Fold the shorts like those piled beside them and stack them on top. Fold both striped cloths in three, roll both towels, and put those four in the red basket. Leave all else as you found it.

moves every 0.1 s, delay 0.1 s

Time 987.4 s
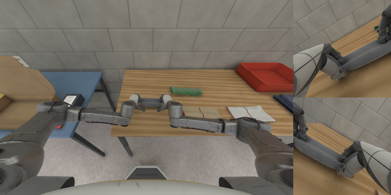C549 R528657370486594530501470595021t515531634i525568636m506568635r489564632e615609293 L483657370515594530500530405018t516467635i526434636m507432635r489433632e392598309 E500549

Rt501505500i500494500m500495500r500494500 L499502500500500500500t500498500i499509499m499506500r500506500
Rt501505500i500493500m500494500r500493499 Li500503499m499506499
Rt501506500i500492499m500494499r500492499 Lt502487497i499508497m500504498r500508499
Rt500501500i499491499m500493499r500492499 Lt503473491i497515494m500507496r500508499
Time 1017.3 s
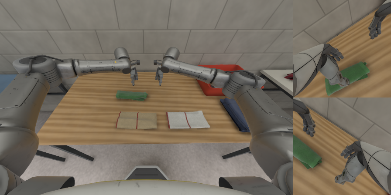C549 R522623397488596475493524597075t511506634i525596635m507597636r489597632e600571324 L477623397513596476494476403074t511494634i525404636m506404635r488403631e403556326 E500549

B500545500
B500541500
B499535501
B499530500
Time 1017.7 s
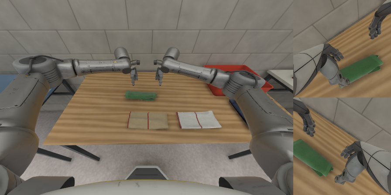C549 R522623397488596475493524597075t511506634i525596635m507597636r489597632e599571324 L477623397513596476494476403074t511494634i525404636m506404635r488403631e403556326 E500549

B500525500
B501520500
B500514500
B500508500
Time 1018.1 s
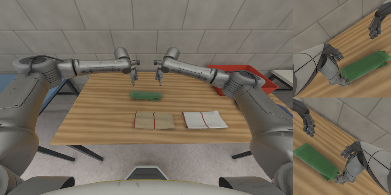C549 R522623397488596475493524597075t511506634i525596635m507597636r489597632e598571324 L477623397513596476494476403074t511494634i525404636m506404635r488403631e401556326 E500549

hold
hold
hold
hold
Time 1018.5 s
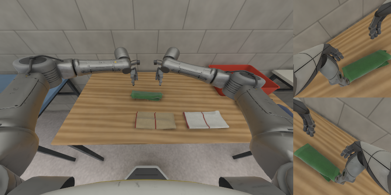C549 R521623397488596475493524597075t511506634i525596635m507597636r489597632e597571324 L476623397513596476494476403074t511494634i525404636m506404635r488403631e400556326 E500549

hold
R498509499501501500500i500498500m500499500 L498510500501500500500i500499500m500501500r500501500
R497520499t501503500i500495500m500496500r500497500 L499520501502501499500t501497500i500502500m500504500r500504500
R498526499502501500500t501507500i500492500m500492500r500493500 L499526502503501499500t501496500m500505500r500505500
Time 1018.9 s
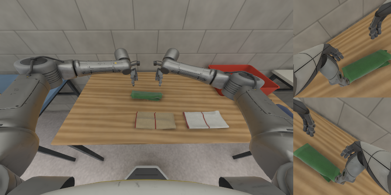C549 R521626397488596476493523597074t511506634i525595635m507596636r489597632e597572324 L476626397512596476494477403074t511494634i525404636m506404635r488404631e400557326 E500549

R499525500t502510500i500494500m500490500r500490500 L500525503503500500500i500503500m500505500r500505500
R500526499502501500500t502510500i500494500m500495500r500490500 L500526502503499500500t501496500i500503500
R500525499t501503500i500495500m500495500r500496500 L501525502i500503500
R501526499502500500500t500503500i500495500m500496500r500497500 L499526502503500500500i500503500
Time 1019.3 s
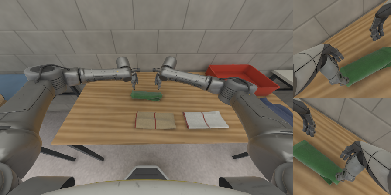C549 R521637398488597478494521598054t513516634i525587635m507587636r489586632e595579323 L476637399513597480494480402065t512489634i525408636m506410635r489409631e401564325 E500549

R500525500502500501500t500503500i500498500m500498500 L500525503503500500500t500496500i500501500m500502500e508518500
R500526499502500500500t501512499i499494500m500496499 L500526502503500500500t500500499i500499500m500499500e508517500
R500524499502500500500t500501500i500499500m500499500 L500525502503499500500t500501500i500501500m500499500e507515499
R500520499i500501500 L500520501m500499500e507515499
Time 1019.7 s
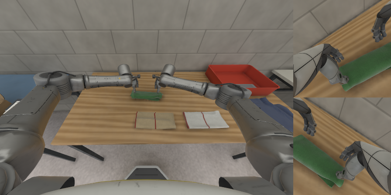C549 R521648398487597480494519598043t514523634i525581635m506583635r489584632e594585321 L476648400513598483493484402062t512487634i525409636m506410635r489409631e403571325 E500549

R500515499 L500514500
R500512498 L500512499
R501512499 L500512498
R500509499 L500509498
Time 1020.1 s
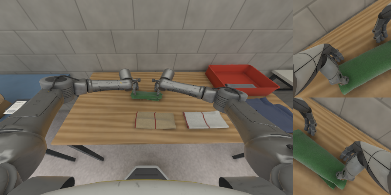C549 R521655398487597481494519598049t513518634i525583635m507583636r489584632e593589320 L476655401513598484494485401063t512489634i525410636m506410635r489409631e404576324 E500549

R500506499 L500506499
R500504499 L500505499
R500504499 L500505499
R500503499 Lt500499500
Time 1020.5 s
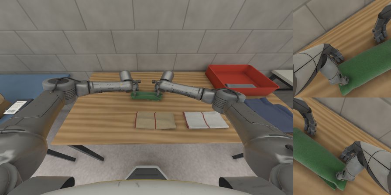C549 R521657398487597481494519598049t513518634i525583635m507583636r489584632e592591320 L476657401513598484494485401063t512489634i525410636m506410635r489409631e405578324 E500549

hold
hold
R500502498t500502500i500499500m500498500r500498500e498498502 L500502497500501500500t500498500m500502500r500502500
R500502496499500500500t501505500i500495500m500494500r500494500 L500502496499501500500t501495500i500504499m500505500r500505500
R500502496498500500500 L499502496498500500500m500505500r500505500
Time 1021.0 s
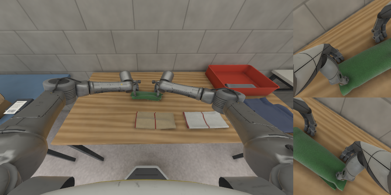C549 R521658398487597480494519598048t513518634i525583635m506582636r489583632e592591320 L476658401513598483493484401061t512488634i525410636m506411635r489410631e405579324 E500549

R500501496497500500500t501505500i500495500m500494500r500494499 L500502496498500500500t501495500i500505500m500505500r500505500
R500501496497500500500t501504500i500496500m500494500r500494499 L500501496498500500500i500505500m500505500r500505500
R500501496497499500500t501504500i500496500m500494500r500494500 L500501496498500500500t501496500m500505500r500505500
R500501496498499500500t501504500i500496500m500494500 L500501496498500500500i500505500m500505500r500505500
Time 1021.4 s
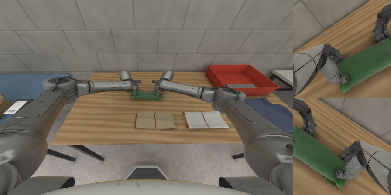C549 R521658397487596476494523597036t514523634i525577635m506574636r489575631e592590321 L476658400513597480493481402050t513483634i525417635m506417635r489417631e406578325 E500549

R500501495498500500500t501504500i500496500m500494499r500496500 L500501496498501500500t501496500i500504500m500505500r500505500
R500501495497500500500i500496500m500494499r500495500 L500501496498501500500i500504500m500505500r500505500
R499500495497499500500t501504500i500496500m500494500r500495500 L500501496498500500500t500497501i500505500m500505500r500505500
R499500495497499500500i500495500r500495500 L500501495498500500500t500497501m500505500r500505500
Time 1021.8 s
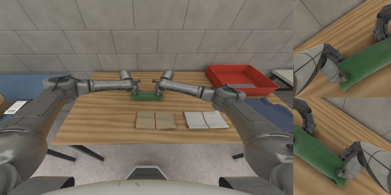C549 R521658396487595472493527596027t515526634i525572635m507568635r489569631e591589321 L476658399513596476492477403041t514479633i525422635m506424635r489423631e406577325 E500549

R499500495497500500500t501504500i500495500m500494500r500495500 L500501495497500500500t500497501i500504500m500505500r500505500
R500500496497500500500t501505500i500495500m500493499r500495500 L500501495t501496500i500505500m500505500r500505500
R500500496497500500500t500501500i500494500m500493499r500495500 L500500496498500500500t501495500m500505500r500505500
Ri500494500m500492499r500494500 L500500496498501500500t501495500i500505500m500505500r500505500
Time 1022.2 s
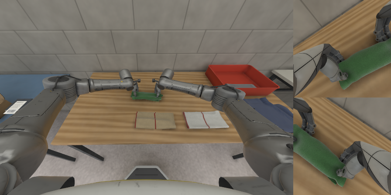C549 R521658394487594468493531595023t515526635i525567636m507564637r489563632e591588321 L476658397513595473492474404032t514476634i525427635m506429636r489429631e406577325 E500549

Ri500493500m500492499r500494500 L500500496497501501500t501495500i500505500m500506500r500505500
R500500498i500493500m500492499r500494500 L500501495t501495500i500505500m500506500r500505500
Ri500492499m500492498r500494499 L500501495498500500500t501494500i500506500m500506500r500506500
Ri499491499m499492499r500494499 L500501495497500500500t501494500i500506500m500506500r500506500
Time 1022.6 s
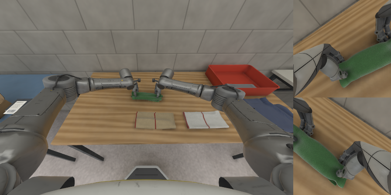C549 R521658394487594467493532594020t514523635i526561637m507558637r489556632e591588322 L476658396512595470492471405022t515472634i525432636m506435636r489436632e407576325 E500549

Ri499492498 L500500496t501494500i500506500m500506499r500506500
Rt501508499i499495499m499496498 Lt501496500i500507500m500507499r500506500
Rt503523496i498491497m500493496 L500501497t500498499i500507499m500507499r500506500
Rt504536490i497487494m499489494 Li500508499m500507499r500506499
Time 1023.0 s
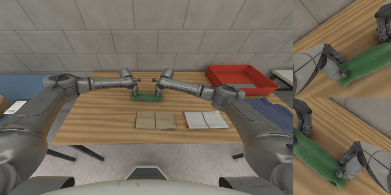C549 R521658394487594467493532594015t514522635i525553635m506554637r489552631e591588322 L476657395512594468492468406016t515471635i525438636m507440637r489443632e407575326 E500549

Rt505544484i495481490m499487492 Lt501496499i499508499m500508499r500505499
Rt505542484m499486493 Li499507499
Rt505541484i493483491 Li499506498m500504498
Rt505540484i494482491m501487493 Lt502479495i498510496m499507496
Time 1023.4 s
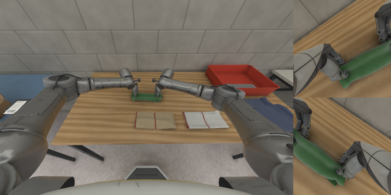C549 R521657394487594467493532594008t515528634i525552635m504554637r489553632e591588322 L476658395512594468492468405014t514474635i525443636m507445637r489447631e407576326 E500549

Rt505541484i494481490 Lt504466489i496516493m499510494
Rt505541484 Lt505457483i495521490m499513493
Rt505541484 Lt505459484
Rt505541484 Lt505460484
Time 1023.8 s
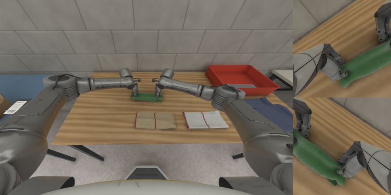C549 R521657394487594467493532594008t515529635i525552635m507554637r489554632e591588322 L476658395512594467492468406008t515470634i524446635m509446636r489447632e407576326 E500549

Rt505541484i494480490 Lt505460484i496520491m496513494
R500500499t505541484 L499500499t505459484i496521490
R500498498t505541484 L499498498t505459483
R500495498502500500500t505541484 L499495497501500500500t505458483i494521490
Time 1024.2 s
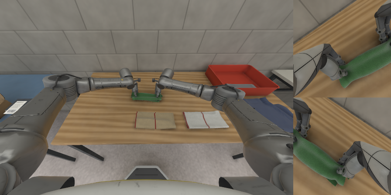C549 R521657394487594467493532594008t515529635i525552635m507554637r489554632e591588322 L476657395512594467492468406007t515470635i524447635m509447636r489447632e407575326 E500549

R501493498t505541484 L499493497t505458483
R501491497502500500500t505541483 L498491497502500500500t505458483
R501491497502500500500t505541483 L499491497502500500500t506457483e497494500
R501490497502500500500t505541483 L499491497502500500500t506457483
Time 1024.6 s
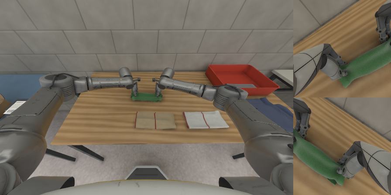C549 R521655393488594469493530595008t515529635i525552635m507554637r489554632e592587321 L476655394512594469492470405006t515470635i526449635m509447637r489446632e405574325 E500549

R501489498502500500500t505541483 L499489497502500500500t506457483
R500486499503500500500t505541483 L499486498503500500500t506457482i493519490
R500485498503500500500t505541483 L500485498503500500500t506457482
R501485498503501500500t505541483 L500485498503500500500t506458482
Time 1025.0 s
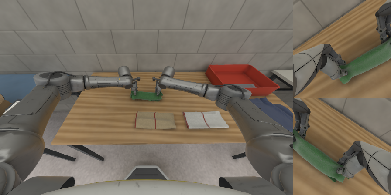C549 R521650393487595473493527596008t515530635i525552635m507554637r489554632e595586321 L476650394512595473492474404006t515469635i526447635m509446637r489446632e403572325 E500549

R501486498504501500500t505541484 L499486498503499499500t505458482
R500486498504500500500t505541484 L499486497504499499500t505458482
R500486498503500500500t505541484 L499486497504500500500t505458482
R501486498503500500500t505540484 L500486498503500500500t505458482
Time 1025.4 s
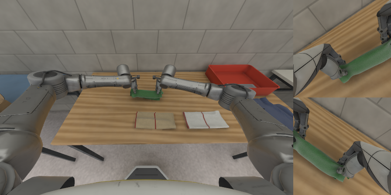C549 R521645392487597478494522597007t515530635i525553635m508555637r489554632e597585320 L476645393513597478493478403006t515468635i526447635m509446637r489446632e400570324 E500549

R501486498503501500500t505540484 L500486498503500500500t505458482
R501487498503501500500t505540484 L500487498503500500500t505458482
R500491499t505540484 L499491498t505458482
R500496499t505540484 Lt505458482
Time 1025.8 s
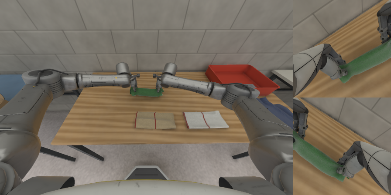C549 R521640392487598482495518598007t515530635i525553635m508555637r489555632e599583320 L476640393513598482494483402006t515468635i526447635m509446637r489446632e397568323 E500549

Rt505540484 Lt505458482
Rt505540484 Lt505459482
Rt505540484 L500499499t505459482
Rt505540484 Lt505459482
